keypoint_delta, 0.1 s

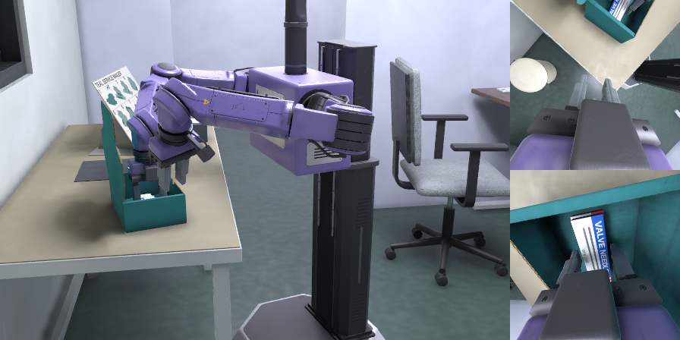R -285 551 1421, 0 100 0, -92 0 -38, 56. L -186 406 1186, -15 91 39, 76 -15 63, 32. Base. Camera 585, 0 31 95, 100 2 0

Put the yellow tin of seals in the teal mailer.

R499452503499500500499500501 L500500500
